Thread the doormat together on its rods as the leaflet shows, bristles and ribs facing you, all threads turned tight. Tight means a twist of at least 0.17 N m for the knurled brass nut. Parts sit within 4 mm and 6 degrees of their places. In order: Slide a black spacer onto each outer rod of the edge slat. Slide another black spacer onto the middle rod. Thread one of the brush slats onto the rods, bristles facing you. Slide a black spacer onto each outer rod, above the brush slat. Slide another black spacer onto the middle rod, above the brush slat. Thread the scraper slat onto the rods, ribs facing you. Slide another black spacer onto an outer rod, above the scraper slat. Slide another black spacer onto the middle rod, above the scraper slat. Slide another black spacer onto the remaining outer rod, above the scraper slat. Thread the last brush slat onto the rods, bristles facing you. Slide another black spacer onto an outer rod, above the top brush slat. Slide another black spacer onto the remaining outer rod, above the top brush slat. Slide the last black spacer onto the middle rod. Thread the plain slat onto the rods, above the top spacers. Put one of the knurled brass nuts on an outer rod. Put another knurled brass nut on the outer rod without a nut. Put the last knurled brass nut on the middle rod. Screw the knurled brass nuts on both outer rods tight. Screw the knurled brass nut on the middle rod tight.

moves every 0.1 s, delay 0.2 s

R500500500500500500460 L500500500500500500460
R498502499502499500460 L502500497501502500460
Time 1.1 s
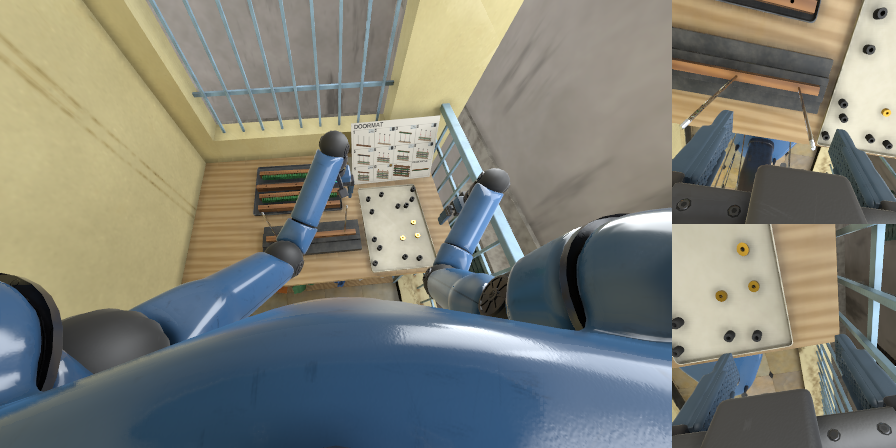C563 R609688346500600500600500510094e568647279 L498668360500600500600500510094e466635291

R495505497504496500460 L504501493503505500460
R492509494506493501500 L507501487505509500460
R489512492509491502460 L510501481506512500460
R486514490511489503464 L512501477507515500471
R485515489512488503500 L513501476508516499500
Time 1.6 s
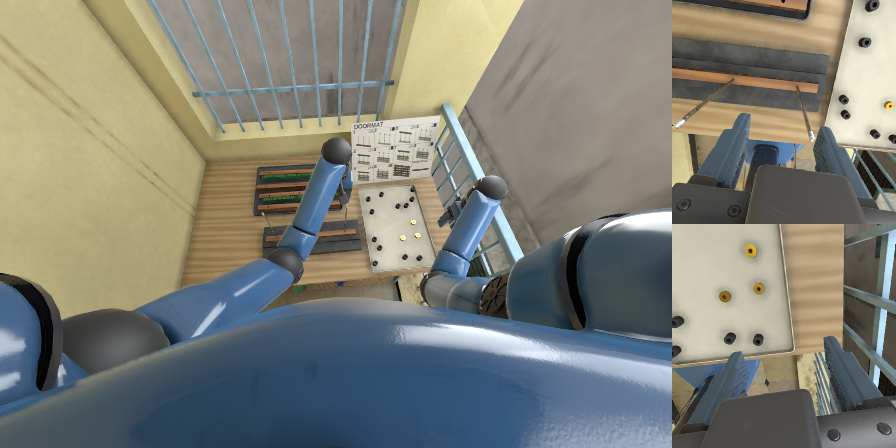C564 R605692343498600509598500519060e564649272 L501669355500600507600500497052e466639284

R484516490512488503500 L514501476509516499500
R483516490512488504500 L514502476508516498500
R484515490511488505500 L515504477508517497500
R484515490511488505500 L515506478508517497500
R483516490511488505500 L515509480507516497500
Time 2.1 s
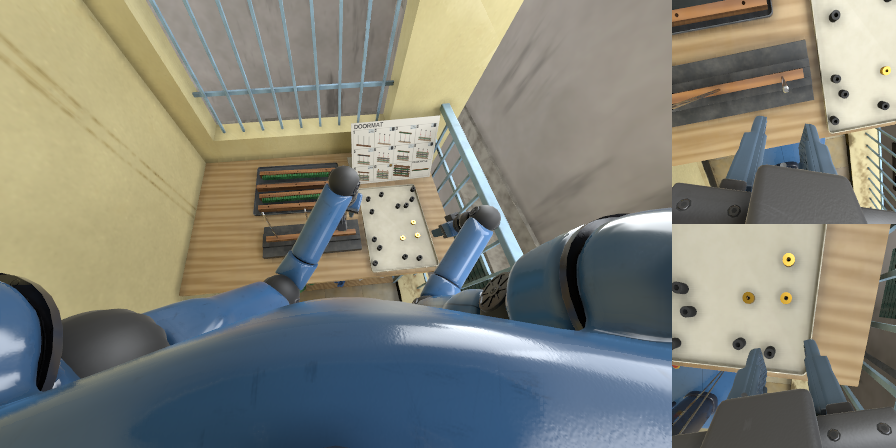C563 R597700338486595529591500542038e556652258 L509670342508597522594500466034e463646269

R483515489511488506500 L515512482507516496500
R483515489510488507500 L515516484507516495500
R483515489510488507500 L515519486507517495500
R483515489510488507500 L516521488506517495500
R483515488509488508500 L516524490506516494500
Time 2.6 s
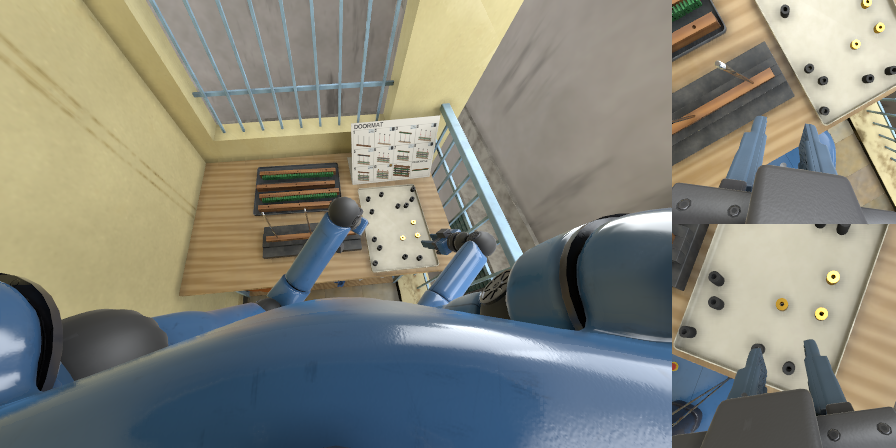C563 R587709332467585542579500562038e550653251 L517677332523592530579500438034e456651256

R484514488508489508500 L516525491506516494500
R486512490507491507500 L515526491505517494500
R489509493505493505500 L515527491505517493500
R493506495503494504500 L515528492504516493500
R496503497 L515528493504516493500
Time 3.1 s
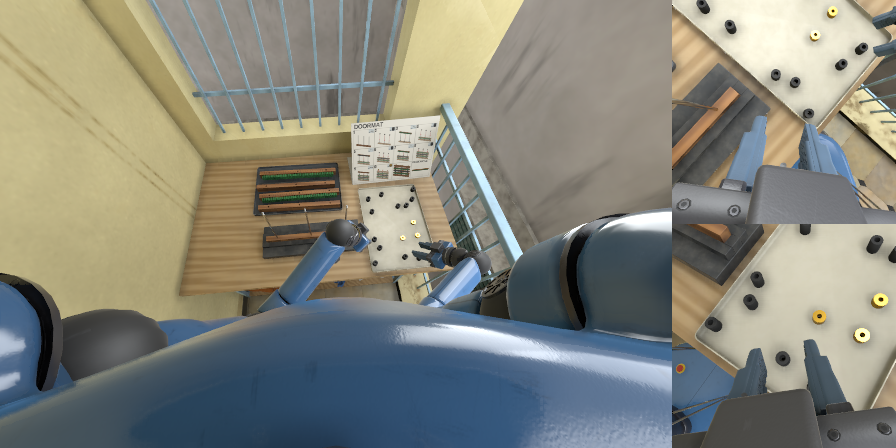C563 R579716327449573546566499575038e549653251 L526692327543586529555500417034e450652249

L515528493504517492500
R499500499500500500500 L515528492503517492500
L515527492502517492500
L514525492502515493500
L512521493502513494500
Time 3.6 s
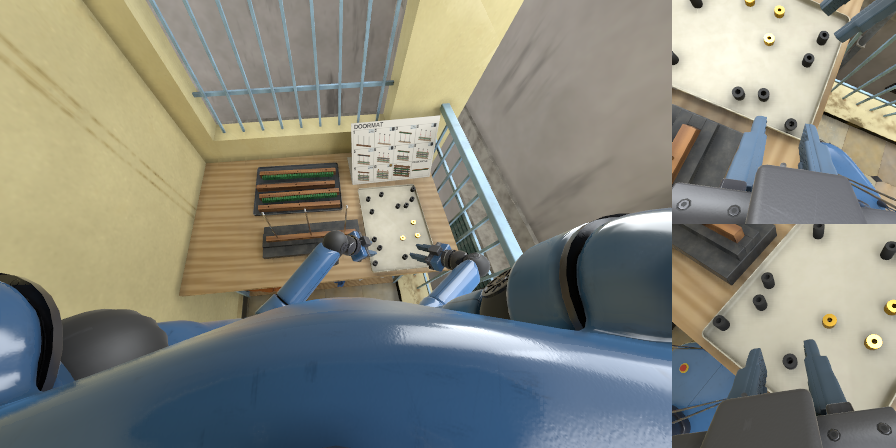C563 R578717326446571545564499577038e550653251 L535707323562577517526500404034e450652250

L509516495501510495500
L506511496500507496500
L503506498500504498500
hold
hold
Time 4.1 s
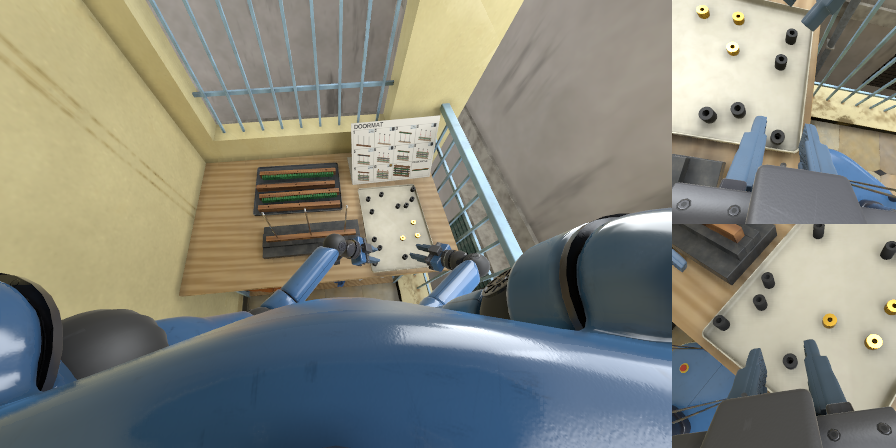C563 R578717326446571545564500577038e550653251 L539715320570571507510500400034e453651254

L500500499
R500502500 L500503499
R500509500e501509501 L500510500e500509500
R501517500e501518501 L500517500e500518500
R501523501e501522501 L500522500e500522500
R500524501e501521501 L500523500e501521501
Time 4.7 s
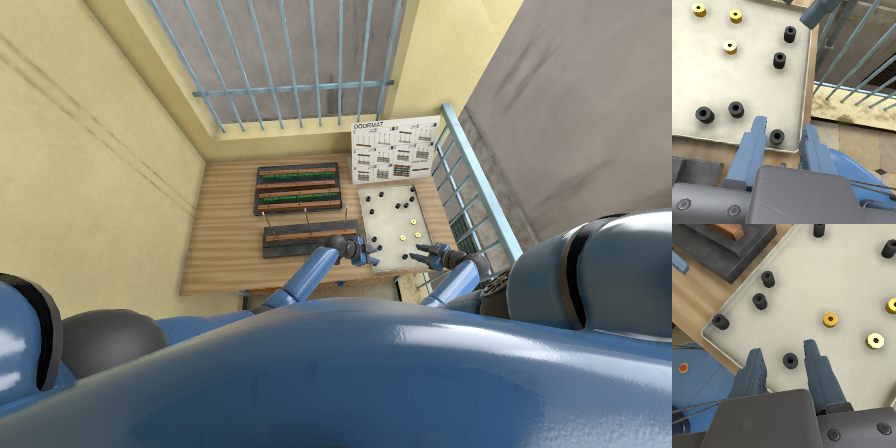C563 R578717326446571545564500577038e550654251 L539716320570571507510500400034e453653254

R499522500e500520500 L500522500e500520501
R500516499e499520499 L500516500e499520499
R500507499e499514499 L500508500e499515499
R500501500
hold
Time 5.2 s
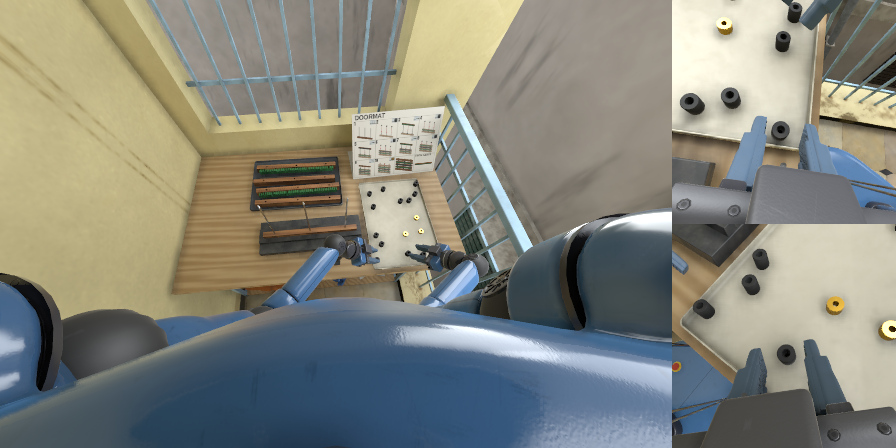C563 R578717326446571545564500577038e550653251 L539716320570571507510500400034e453652254

hold
hold
R496508503 L504508500
R492516505 L509517501500501499500
R492518506 L510519501
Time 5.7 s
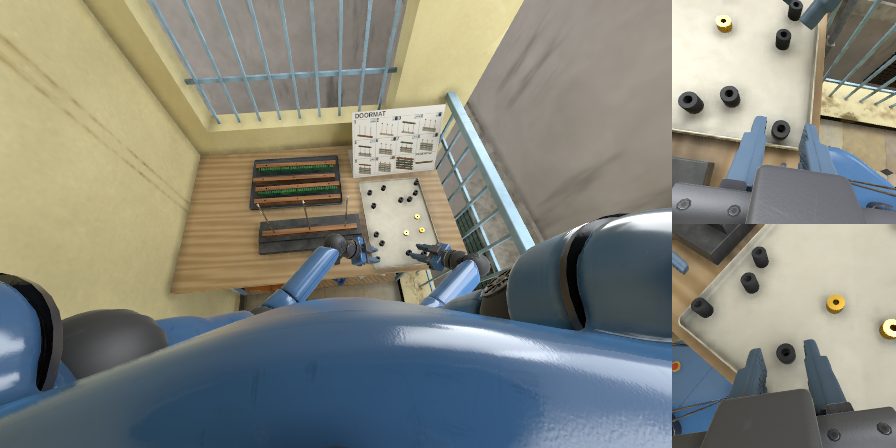C563 R578717326446571545564499577038e550653251 L539716320570571507510500400034e453651254

R494517506500500500500 L509517501500500500500
R495514504 L507514501
R496510502 L504510501
R498505501500500500500 L501505500
hold
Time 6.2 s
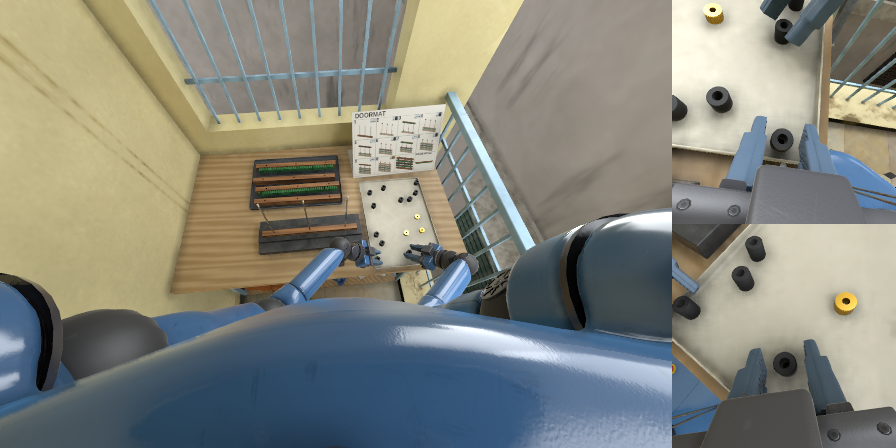C564 R574726329446571545564500577038e552653252 L544725320571571506509500400034e458650259

R500499500
R500499500500500500462 L500500500500500500466
hold
hold
hold
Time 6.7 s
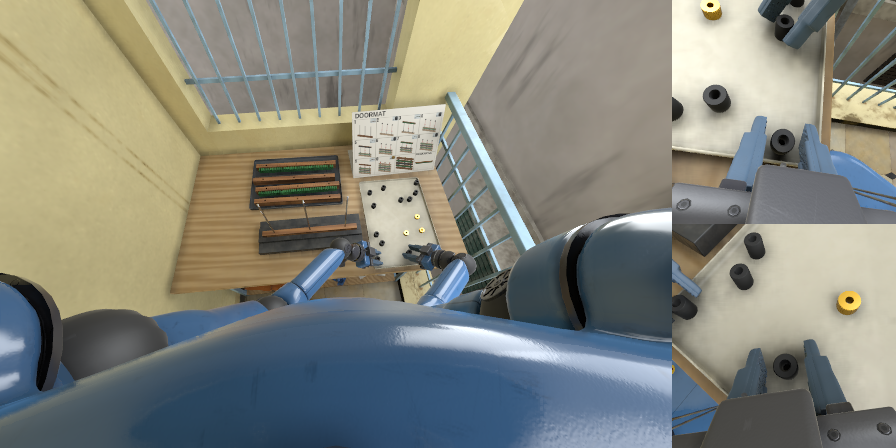C563 R574727329445571545564500577038e552653253 L544726320571571506509500400034e458650260

hold
hold
hold
hold
R500490500 L499489500
R498479501 L496478501500499500500
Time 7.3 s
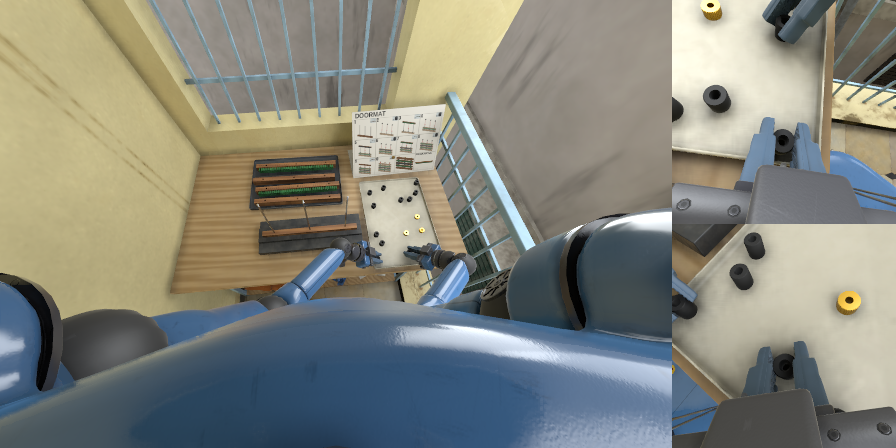C563 R574727329445571545564500577020e552653253 L544726320571571506509500400020e458650260

R488471505499501499500 L484472503500497500500
R479466510499502498500 L471469506500496500500
R471464513499503498500 L461469509500495499500
R467465514498505499500 L456471510500493499500
R466465515499506500500 L455472511500493500500
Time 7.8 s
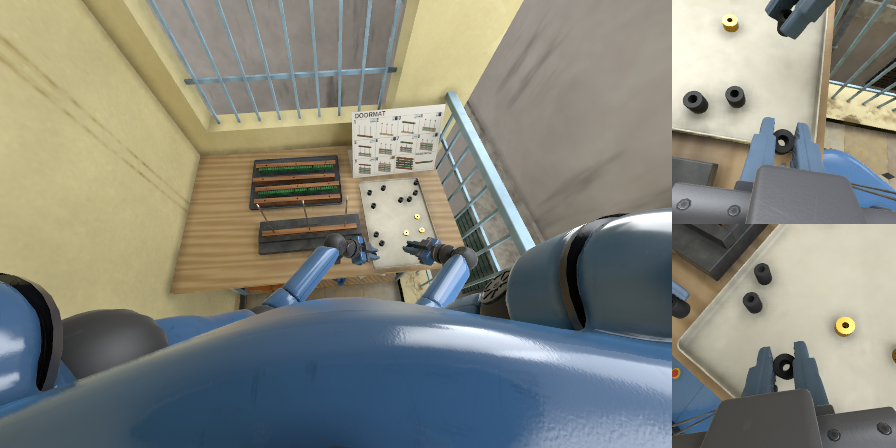C563 R568713332449573545565499576020e546652246 L535713323570571510514500401020e450652251

R467465515499505500500 L455472511500493500500
R467465515499506500500 L455473511500492500500
R466465514500506500500 L455473511500492500500
R466464513501506500500 L455472511500493500500
R466463513500507500500 L455471512500493500500
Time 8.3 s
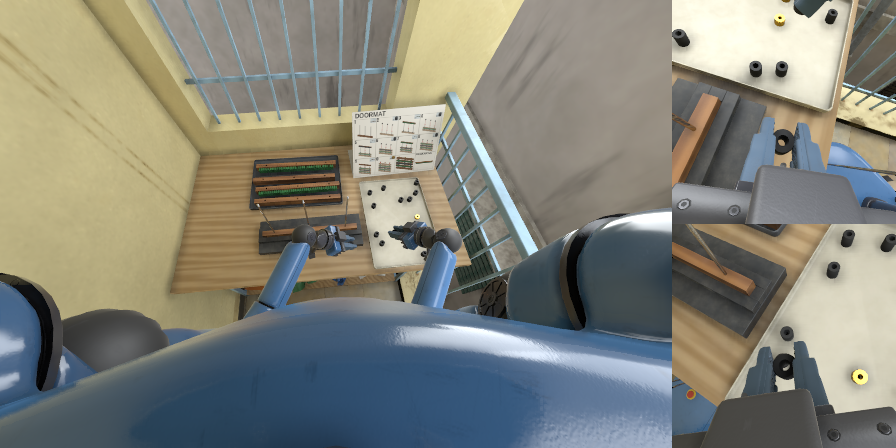C563 R549694340455575548573500568020e546651237 L510697328568570520528500404020e444653241

R467463513500507501500 L455471512500493500500
R468463512501507501500 L455471512500492500500
R468462512502508501500 L456471512500492500500
R468462511502508502500 L456470512500493500500
R468463511502508502500 L457469512500493500500
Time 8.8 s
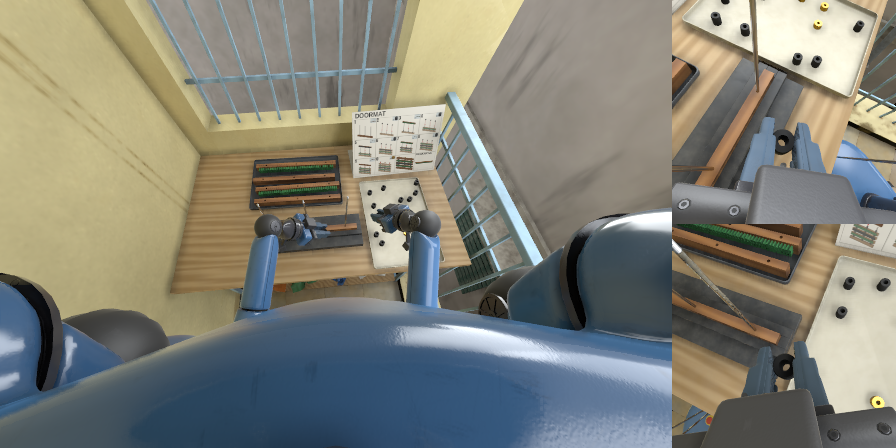C563 R533676347461575554581500559020e550652238 L488683334566570528540500408020e444653238

R467464512502507502500 L457469512500492500500
R468471512502506502500 L456469513500492500500
R471480511502505501500 L456469514500493500500
R478490509501503501500 L455470514500493500500
R485498507501502501500 L455472513500493500500
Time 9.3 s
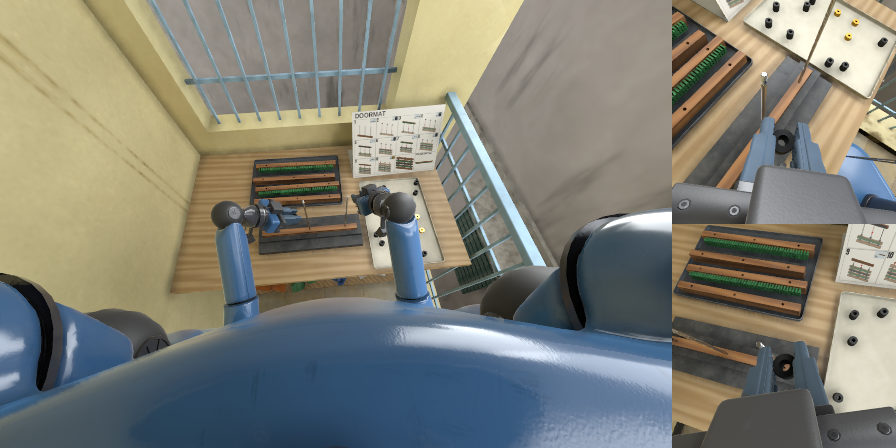C563 R513655354468572562589500545020e551653252 L461664341561570538554500416020e442653247

R492501504 L459479512500493501500
L464485511500494501500
L473492508
L481498504499498501500
L490500502
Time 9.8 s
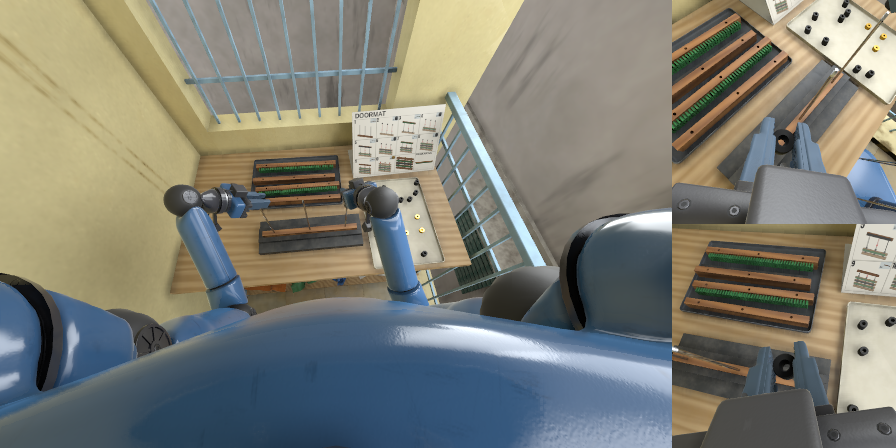C563 R507654356469571564590500543020e551653254 L439653347555570545563500423020e436651258

L497500501500499500500
hold
hold
R500502499 L500504499
R500505499 L499508498
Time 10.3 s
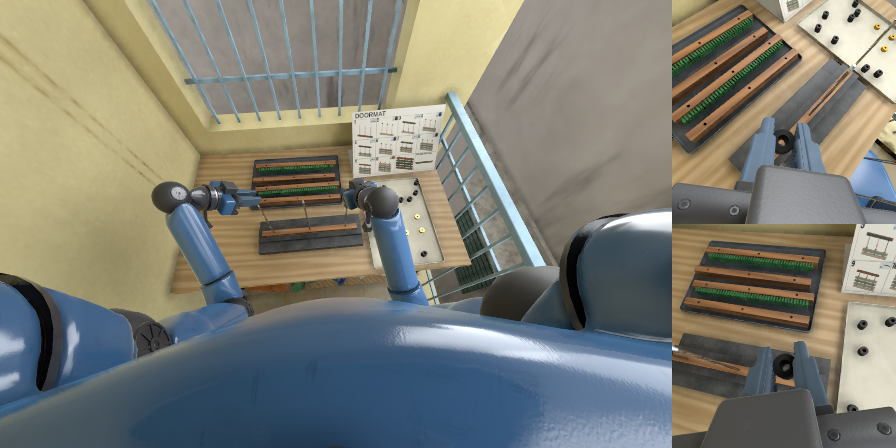C563 R508654356469571564590500543020e550653254 L436653348554571546565500424020e435651259

R500506500 L499508498
R500507500 L500507499
R500507499 L500507500
R500505499 L500506500
R500503500
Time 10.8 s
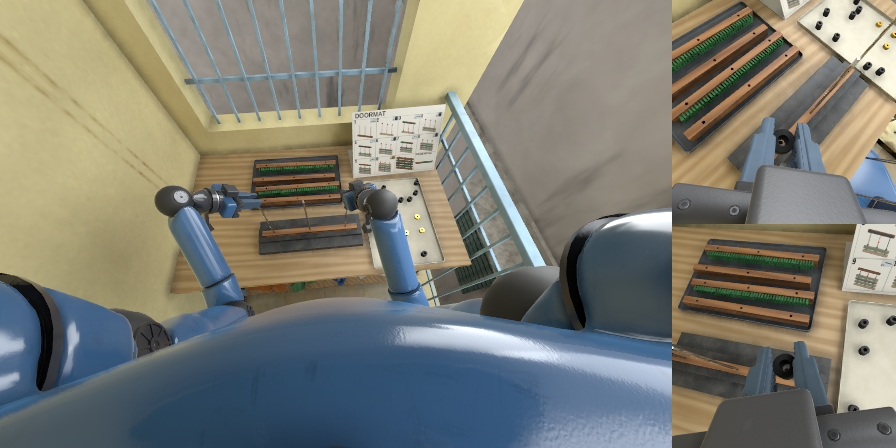C563 R508657356469571564590500543020e551653252 L436656347554571546565500424020e436651257

hold
hold
hold
R500507500 L500507500
R500515500 L500515500
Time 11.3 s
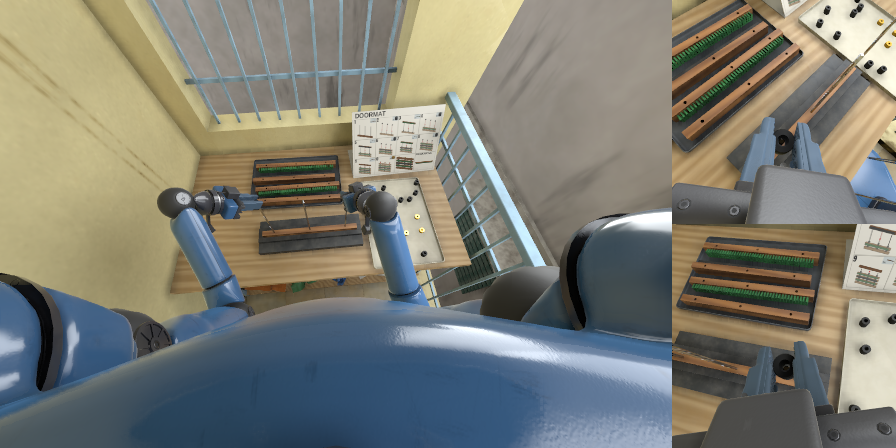C563 R507658356469571564590500543020e551653252 L435658347554571546565500424020e436651256

R500523499 L501523499
R500529499 L500529499
R500532500 L500533500
R500533500 L500534500
R500533499 L500534499
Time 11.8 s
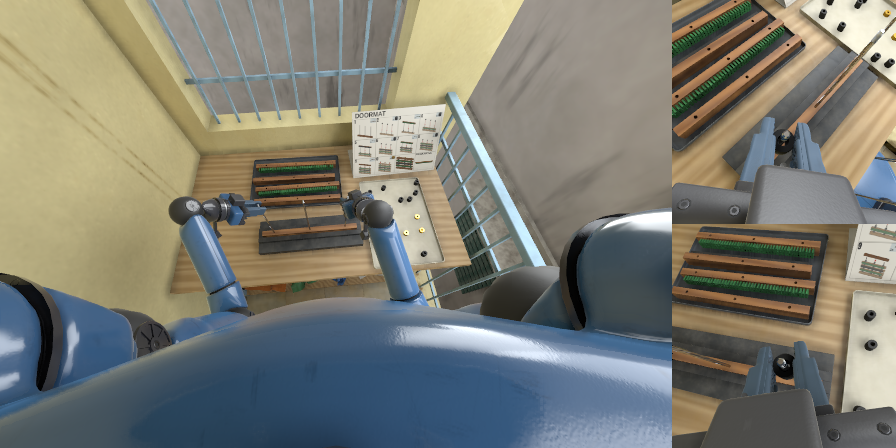C563 R507672356469571564590500543020e553653247 L435671348554570546564500424020e438652252

R500533499 L500533500
R500533500 L499533500
R501534500 L500533499
R501533499 L500533500
R500533499 L500533500
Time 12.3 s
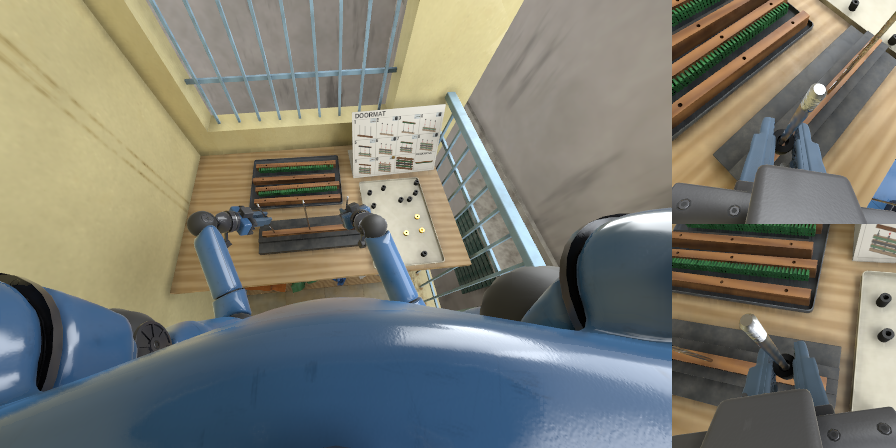C563 R507689356469571564590500543020e554652244 L435688347554570546564500424020e440652250

R500533500 L500533500
R500532500 L499532499
R500528500 L499528499
R500523499 L500523500
R500517499 L500517500
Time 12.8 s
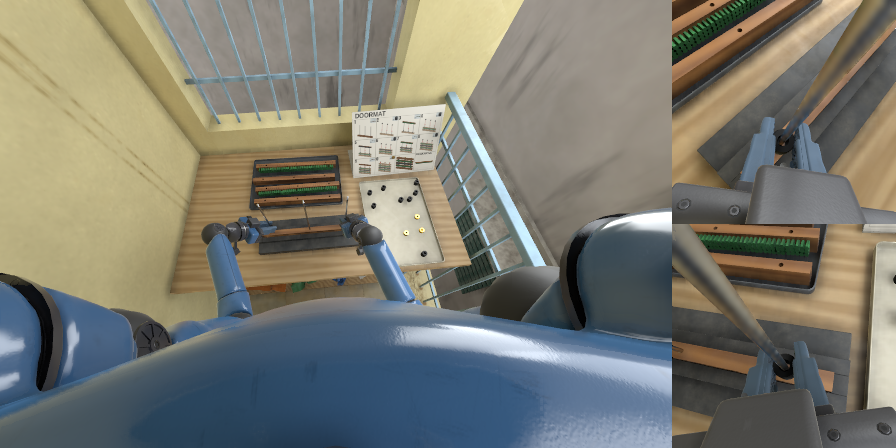C563 R507707356469571564590500543020e554652245 L435706347554570546564500424020e440652250

R500511500500500500515 L500511500500500500515
hold
R500501500 L500501500
hold
hold
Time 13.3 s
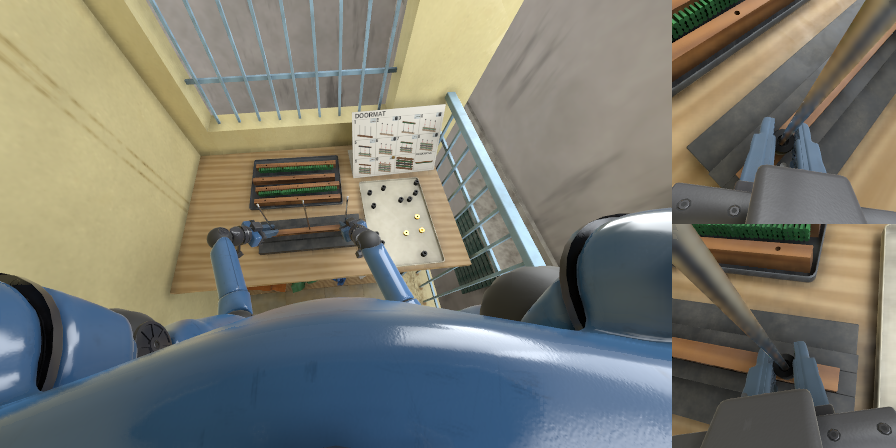C563 R507714356469571564590500543032e554653246 L435713347554570546565500424027e439652252

hold
hold
hold
R503492494 L494492495
R508486487 L488484490
R519486483499499499500 L483475484500502500500
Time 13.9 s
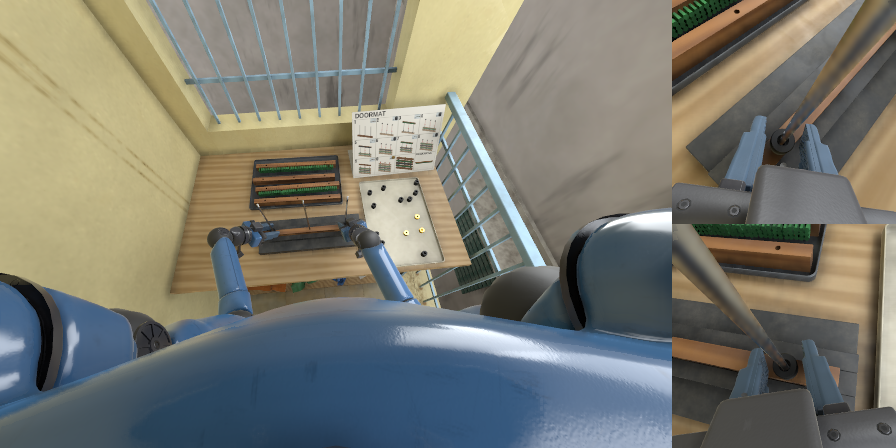C563 R508713356469571564590500543035e554652246 L435713347554570545564500424035e439652252

R529489485499499499503 L481469480500504500500
R535497503 L481469480500506500500
R537504523500501500500 L484472483500507500500
R534507537501503500500 L488479489500506500500
R531508542501504500500 L493486494500505500500
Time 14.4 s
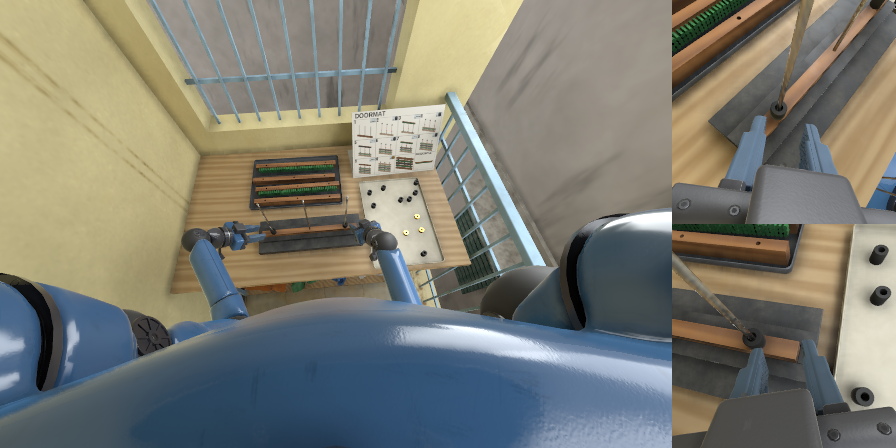C563 R523709355469571563590500544039e553652241 L425697337557570542559500419035e439652249

R529509543501504500500 L497493497
R528510540501504500500 L499498498
R525511534500504500500
R521510528499503500500
R515508521
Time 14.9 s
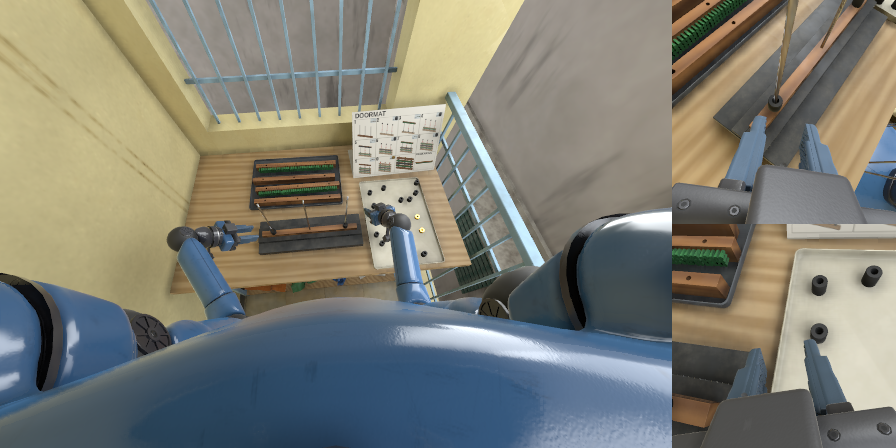C564 R539714376473570566593500537038e552652260 L423693335559571539555500417035e438652249

R510505514499501499500
R505502506
R502500501500501500500
hold
hold
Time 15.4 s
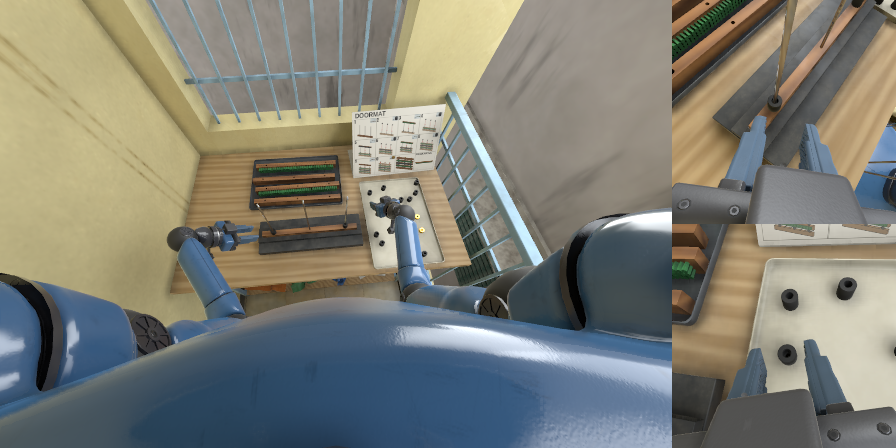C564 R544717383475571566593500536038e553651268 L423693335559571539555500417035e438652249

R498508504
R496516508
R496518509
R497517508
R498513506
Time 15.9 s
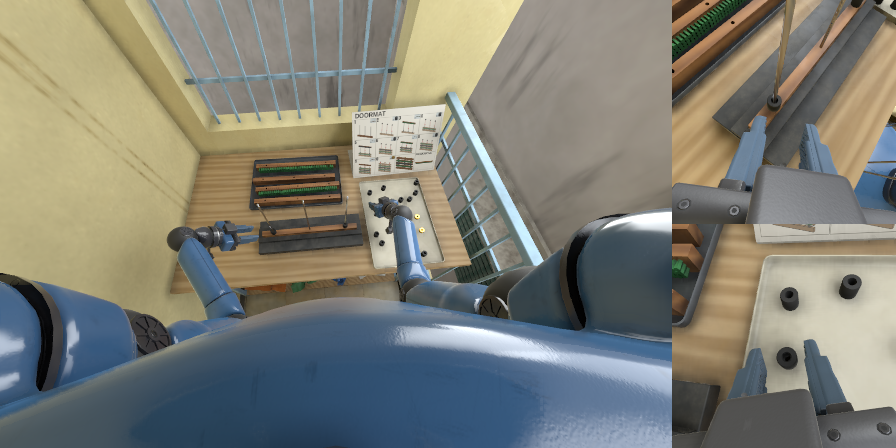C563 R543722385475571566594500535038e553650273 L423693335559571539555500417035e438652249

R499508503
R499504500
hold
R500500500
R500500500500500499462
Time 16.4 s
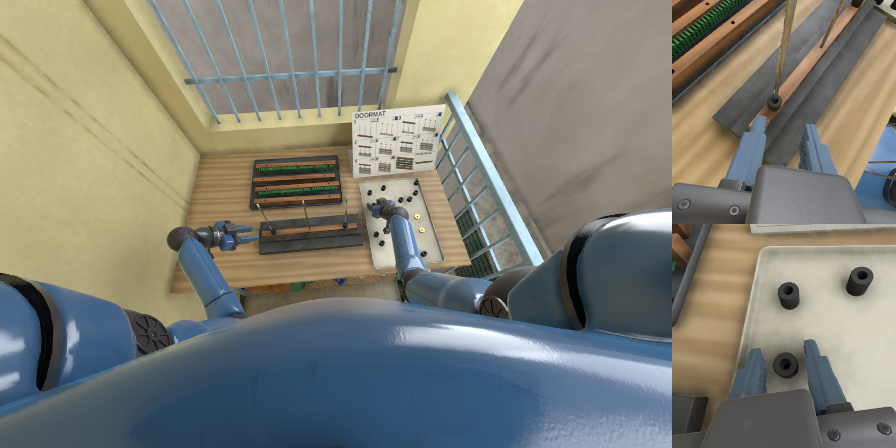C563 R542727387475571566594500535038e553649277 L423693335559570539555500417035e438652249

hold
hold
hold
hold
hold
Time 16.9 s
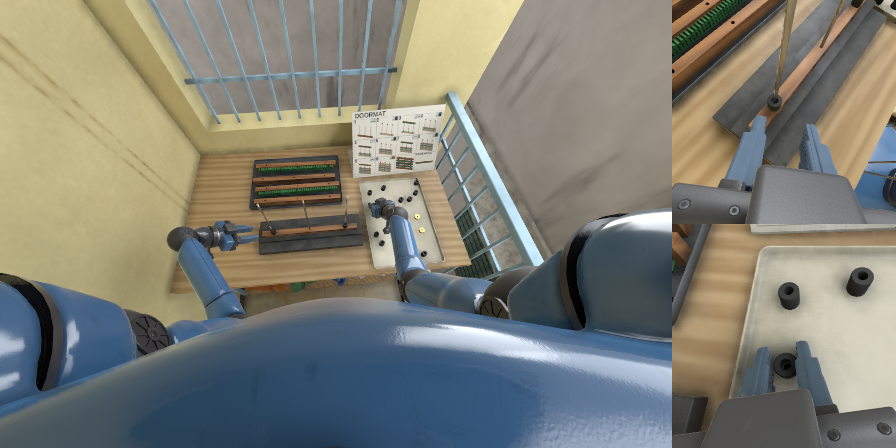C563 R542727387475571566594499535021e553649277 L423693335559570539555500417035e438652249

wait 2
R500490500
R499478500
R496467498500498500500
R490459495500497500500
R485455493500496500500
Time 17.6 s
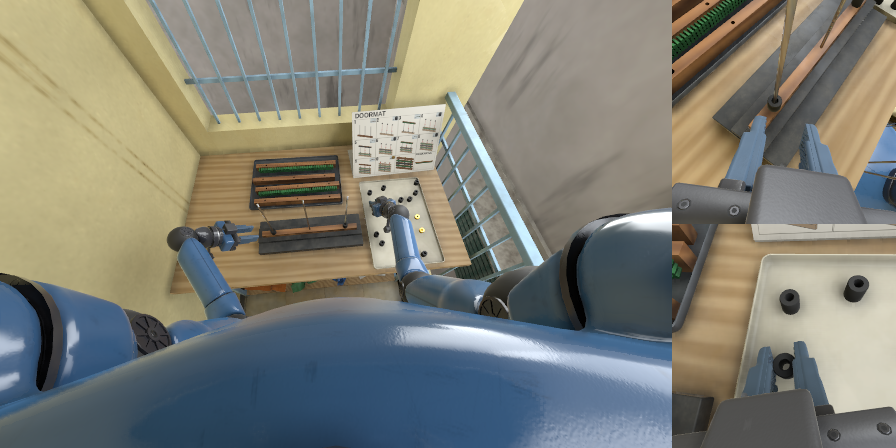C564 R542722387475571566594499535020e552650275 L423693335559571539555500417035e438652249

R481454491499494500500
R477455490499493500500
R475455489499493500500
R473457488499493500500
R471458488499492500500
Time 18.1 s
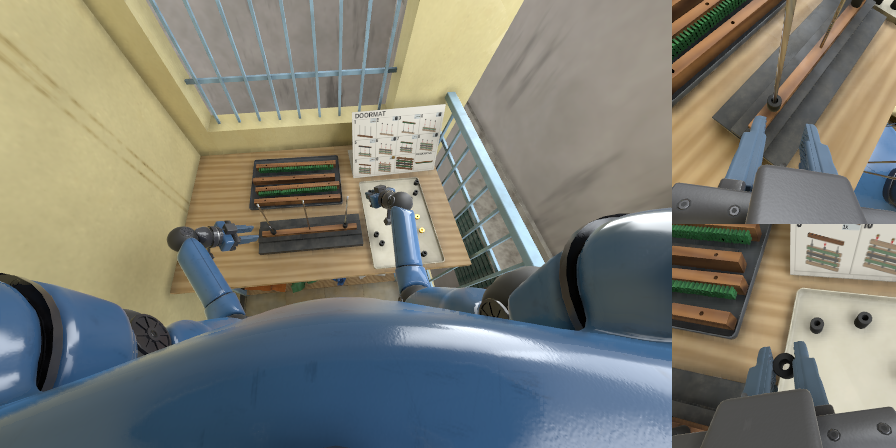C563 R532696382470572562590499544020e551652265 L423693335559570539555500417035e438652249

R469459488499492500500
R468460487499492500500
R465463486500491500500
R463465484500491501500
R461468482500491501500
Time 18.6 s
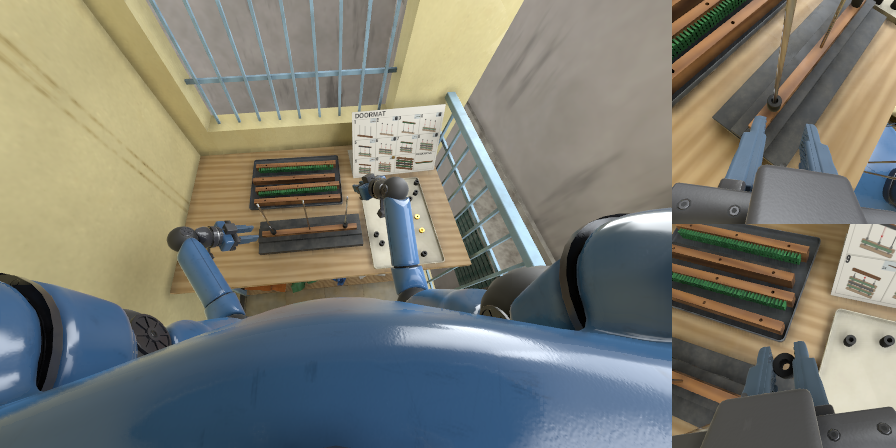C563 R516673375462573557583499556020e549652266 L423693335559570539555500417035e438652249

R459472480500491500500
R457478477500492500500
R456482475500492501500
R456485474501492502500
R457488475501493502500
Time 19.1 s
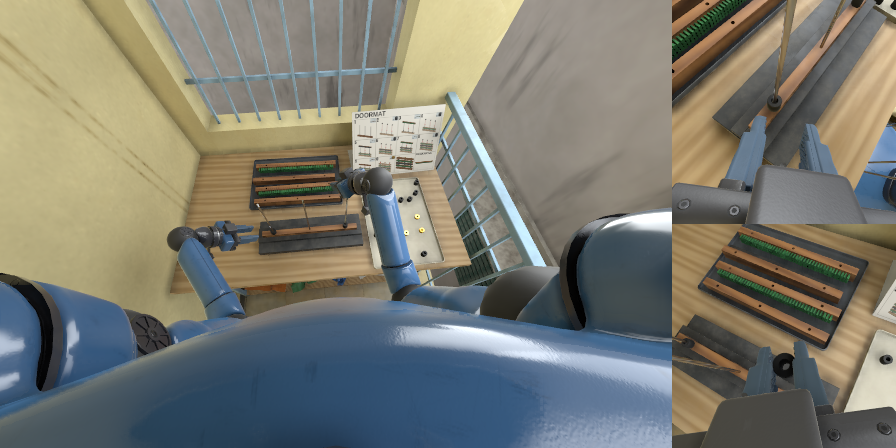C563 R494658364454573550573499568020e545651267 L423693335559571539555500417035e438652249

R461493478500494501500
R466496483501495501500
R474499489501496501500
R483500494500497501500
R492500498
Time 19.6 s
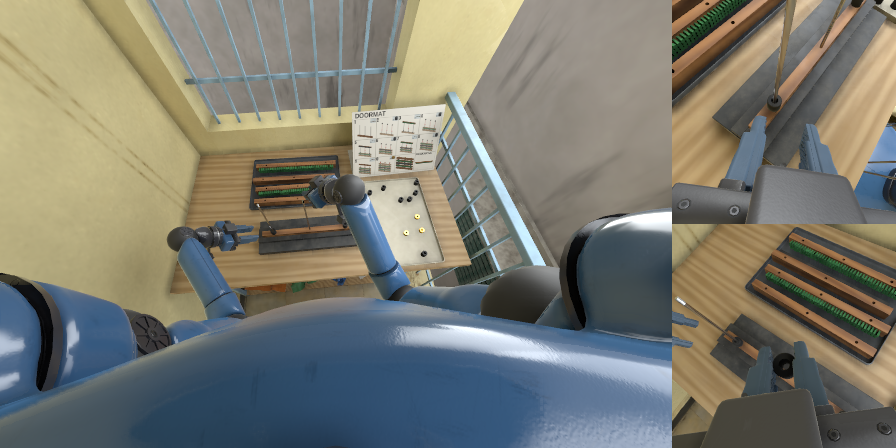C563 R473654352447571546565499576020e542651267 L423693335559571539555500417035e438652249

hold
R500500500
hold
hold
R499503500
R499506500
